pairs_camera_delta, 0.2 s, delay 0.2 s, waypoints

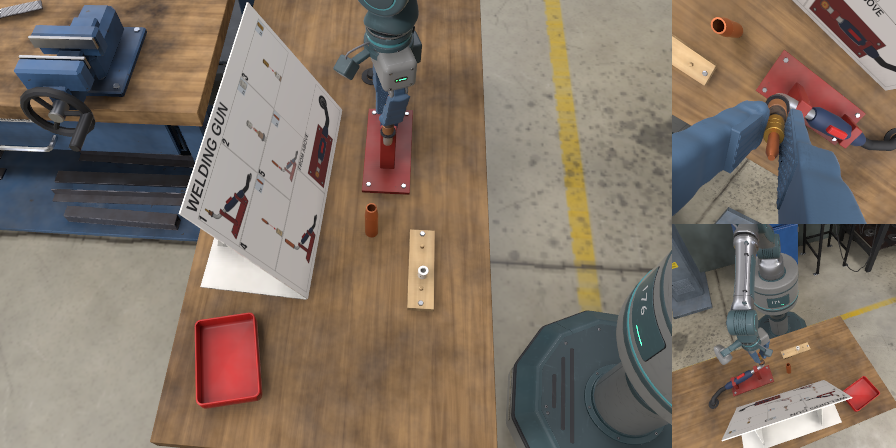R 82 -186 929, 6 49 87, -25 -84 49, 14. Base. Camera 928, -6 -49 -87

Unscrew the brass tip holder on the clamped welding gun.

position x=-5 y=+4 z=-3 rotation rx=-3.0 ry=-26.7 rz=-46.5 grip=-3 | base forward=+0 left=+1 turn_left=+0.0
